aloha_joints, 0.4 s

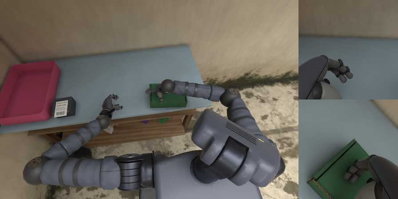R joints 75 8 -85 87 51 -82 68, 536 78 91, -17 -3 -98, 96 20 -17, 50, tips 14 14 124, 23 78 125, 6 80 125, -10 41 66, -22 39 59. L joints 23 89 -52 126 3 -33 129, 500 335 117, 45 -46 -77, -85 -49 -20, 51, tips 14 -14 124, 24 -80 125, 7 -80 125, -10 -40 66, -21 -39 59. Torso joints 653. Base. Camera -15 152 972, 52 -1 -85, -5 -100 -2
[0.408, 1.545, -0.899, 2.197, 0.052, -0.578, 2.250, 0.53, 0.014, -0.014, 0.124, 0.024, -0.080, 0.125, 0.007, -0.080, 0.125, -0.010, -0.040, 0.066, -0.021, -0.039, 0.059, 1.317, 0.138, -1.478, 1.516, 0.885, -1.424, 1.179, 0.52, 0.014, 0.014, 0.124, 0.023, 0.078, 0.125, 0.006, 0.080, 0.125, -0.010, 0.041, 0.066, -0.022, 0.039, 0.059, 0.653, 0.000, 0.000, 0.000]

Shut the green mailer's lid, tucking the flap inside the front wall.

[0.374, 1.653, -0.938, 2.212, -0.172, -0.570, 2.446, 0.59, 0.015, -0.011, 0.124, 0.024, -0.083, 0.125, 0.007, -0.083, 0.125, -0.010, -0.040, 0.066, -0.021, -0.039, 0.058, 1.357, 0.147, -1.471, 1.536, 0.933, -1.446, 1.177, 0.42, 0.015, 0.018, 0.124, 0.023, 0.074, 0.126, 0.006, 0.075, 0.125, -0.010, 0.041, 0.066, -0.021, 0.039, 0.059, 0.653, 0.000, 0.000, 0.000]
